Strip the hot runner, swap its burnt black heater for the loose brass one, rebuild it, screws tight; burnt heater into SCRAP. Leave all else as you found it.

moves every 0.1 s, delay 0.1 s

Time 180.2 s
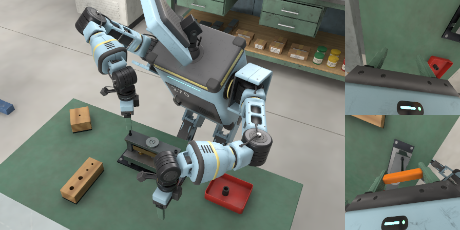C543 R458748503500600500502500600083e421675568 L497760412500600500546500589078e567717440

R500494500500509501500e497502501
R500495501500481500500e481524495
R500499501500458499500e473539491
R499501500500448499500
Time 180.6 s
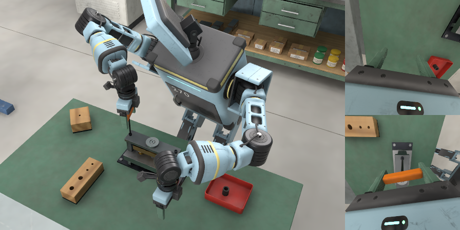C543 R458746503500600500516500599083e418678567 L497760412500600500546500589078e567717440

R499500500501447500500
R501499501501447500500
R501500501500446500500e494512497
R499500500500446499500
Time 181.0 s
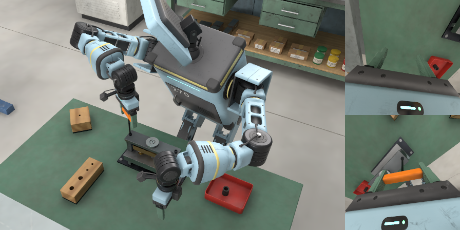C543 R458746503500600500440499580083e412689564 L497760412500600500546500589078e567717440

R499500500501447499500
R499501500501448500500e496511497
R500500500500449500500e497507499
R500499501500448500500e498505499
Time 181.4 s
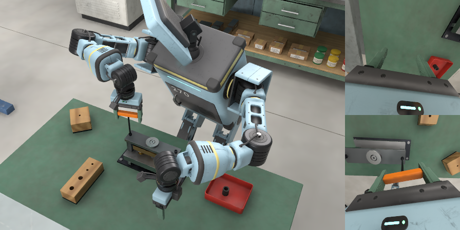C543 R457746503500600500401500512083e410695563 L496760411500600500546500589078e567717440

R499500500501447500500
R499501499501447499500e497511497
R500500499500447499500
R500499500500446500500e498509497
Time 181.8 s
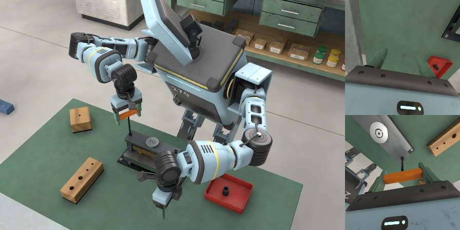C543 R457746503500600500423500437083e408698562 L496760412500600500546500589078e567717440

R500499500500446500500
R500500499501447500500
R500501499501447500500e499511495
R500500499500446499500
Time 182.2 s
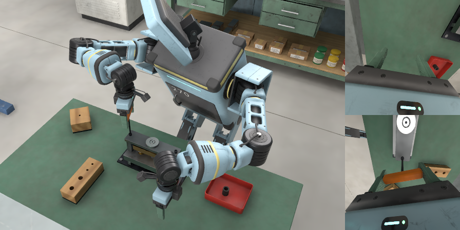C543 R457746503500600500493500400083e407704560 L496760412500600500546500589078e567717440

R500500499500446499500e499509497
R500500499500447500500
R501500500500446500500
R501500500501446500500e499509497
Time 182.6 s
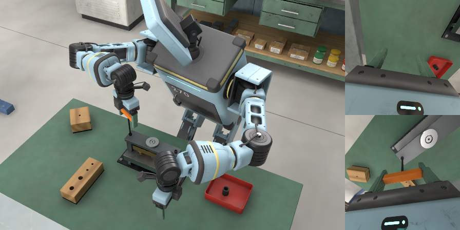C543 R457746503500600500568500427083e407708559 L496760412500600500546500589078e567717440

R500500500501447500500
R501500499500447499500e500508497
R501500499500448499500
R501501500500464500500e500502499
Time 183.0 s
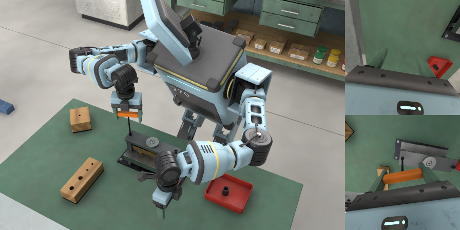C543 R457746502500600500600500500083e407712557 L497760412500600500546500589078e567717440

R500502500500486500500
R500504500e499496502
R500506500e500495503
R500504500500500500500e499494504
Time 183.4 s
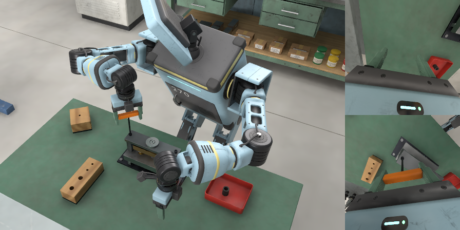C543 R457747502500600500595500532083e407712557 L496760412500600500546500589078e567717440

Re499498502
hold
hold
R500501500500523500500
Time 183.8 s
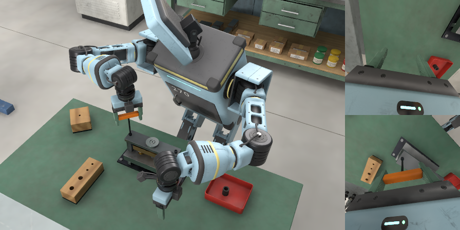C543 R457748502500600500595500532083e407711558 L497760412500600500546500589078e567717440

R499501500500545500500
R499501500500553500500e500489505
R499500501500553500500
R500500501499553501500
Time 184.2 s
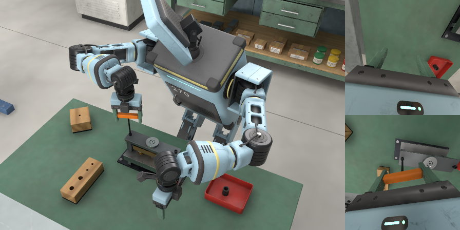C543 R457748502501600500598500479083e407708559 L496760412500600500546500589078e567716440

R500500501500553501500e502489503
R500500500500553500500
R500500501500553500500
R500500501500553500500e502490503
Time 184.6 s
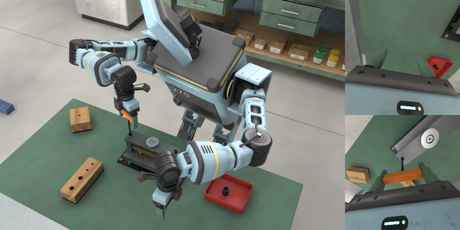C543 R457748503500600500552500414083e407704561 L496760412500600500546500589078e567717440

R500500501500553500500
R500500501500553500500e503487504
R501500501500552500500
R501500500500553500500
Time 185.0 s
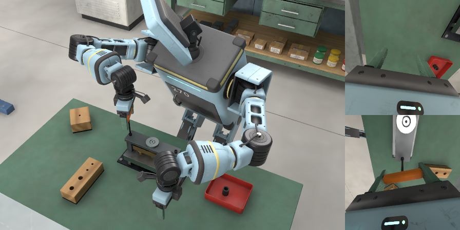C543 R457748503500600500474500404083e408699562 L496760412500600500546500589078e567717440

R501500500500553500500e504488503
R501500500500553500500
R501500500500553501500
R501500500500553501500e505487503
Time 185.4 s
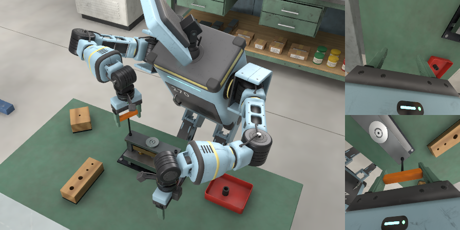C543 R457748503500600500412500453083e409694564 L496760412500600500546500589078e567717440

R501500500499553500500
R501500500499553501500e506486504
R501500500500553500500
R500500499500553500500e508485503
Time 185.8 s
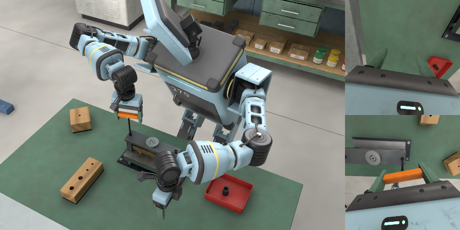C543 R458748503500600500405500531083e412688565 L496760412500600500546500589078e567717440

R500500499500553501500
R500500500499553501500
R500500500499549501500e509485504
R500500500500531501500
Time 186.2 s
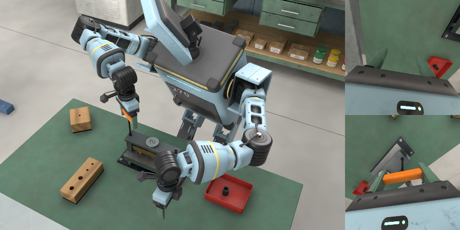C543 R458748503500600500457500590083e415682566 L497760412500600500546500589078e567717440

R500500500501512501500
hold
hold
R500500500500512501500e497505498
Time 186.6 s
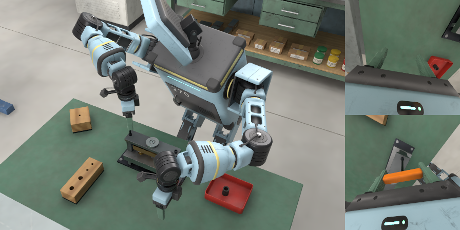C543 R458748503500600500482500598083e417680567 L496760411500600500546500589078e567717440

R500500500500523501500e494511496
R499500499501526501500e494510497
R499500499501527500500
R499500500500527501500
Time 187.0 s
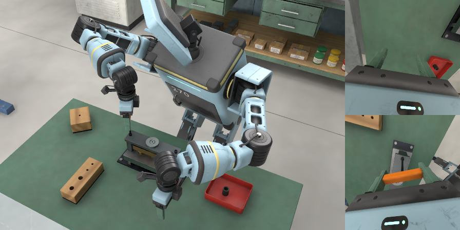C543 R458748503500600500507500600083e415683566 L496760412500600500546500589078e567717440

R500500500500525501500
R500500500501517501500
R500500500501509501500
hold
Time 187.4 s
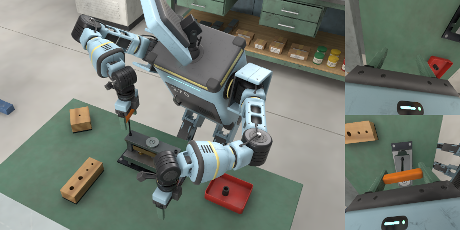C543 R458748503500600500536500593083e415682566 L496760412500600500546500589078e567717440

hold
R500499500501498501500
R500497500501492501500
R500493500501488500500
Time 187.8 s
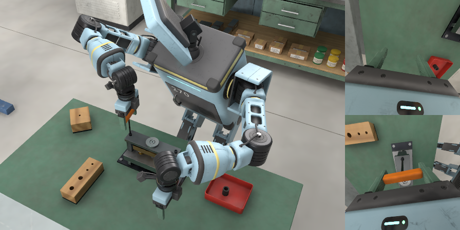C543 R458748503500600500535500594083e415682566 L496760412500600500546500589078e567717440

R500488500501484500500e496505500
R500485500500473500500e493511498
R500483499500462500500e494510498
R501483499501455499500e497507497
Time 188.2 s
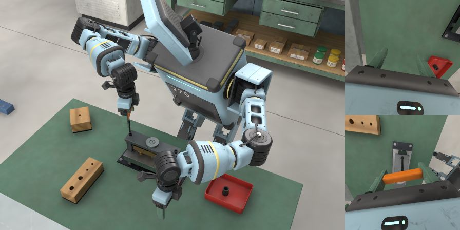C543 R458743503500600500508500600083e414685566 L497760412500600500546500589078e567717440

R504485499501453499500e499506495
R509490495500452500500e502507489
R515497492500451500500e505508483
R518500491501450500500e506509481
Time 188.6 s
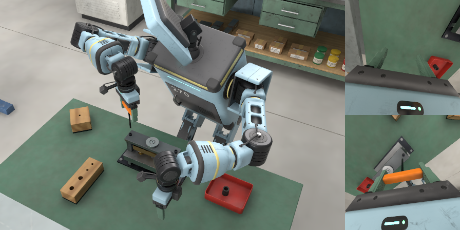C543 R459737502500600500441500581083e413688563 L496760412500600500546500589078e567717440

R519500490501450499500e508505483
R519501490500450499500e509504484
R518501491500449499500e509508482
R518500491500449500500e509510481
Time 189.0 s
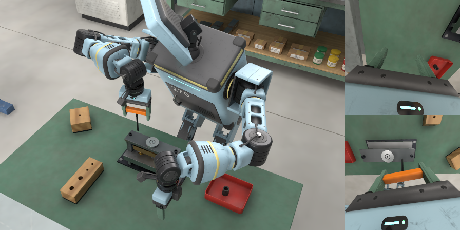C543 R468737497500600500402500517083e417691554 L496760412500600500546500589078e567717440

R519501490500450500500e510510481
R519501490500450499500e511511481
R518501491500450500500e512510482
R518500491500450500500e513510482
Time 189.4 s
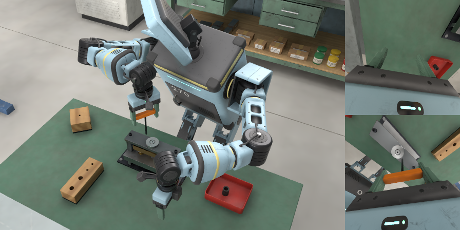C543 R476737493500600500418500443083e421695546 L497760412500600500546500589078e567717440

R519500491500450500500e514510482
R519500490501450500500e515509483
R518500490501449500500e516503486
R518501491500449499500e515499489
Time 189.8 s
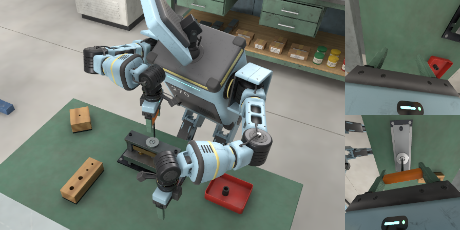C543 R484737489500600500480500402083e427700538 L496760412500600500546500589078e567717440

R518500491500450499500e515494492
R519500491500450500500e517497490
R519501490500450500500e517506487
R518501490500450499500e517502489
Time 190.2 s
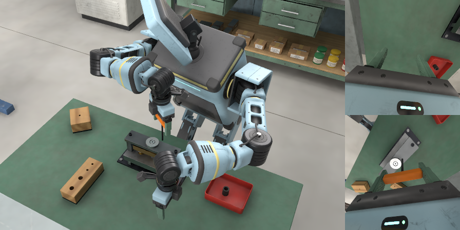C543 R492737484500600500555500416083e435698533 L496760412500600500546500589078e567717440

R518500490500450499500e517497492
R518500491500451500500e518500491
R517501492500454500500e517502491
R513501494500463500500e513497495
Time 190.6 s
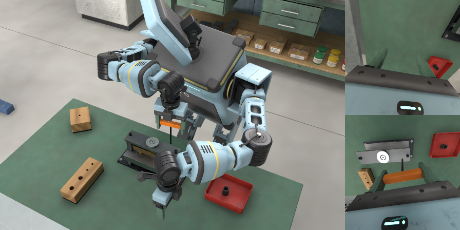C543 R500738480500600500597500477083e442699528 L496760412500600500546500589078e567717440

R509500495500474500500e510494498
R505500498500486500500e506496499
hold
hold
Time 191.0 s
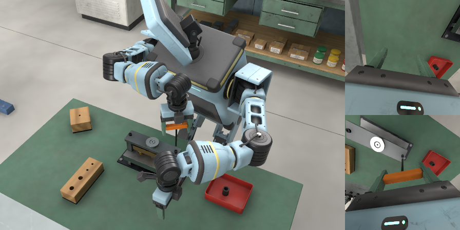C543 R504738478500600500598500518083e447698526 L497760412500600500546500589078e567717440

hold
hold
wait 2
R499507500500505499500
R499514500500511499500
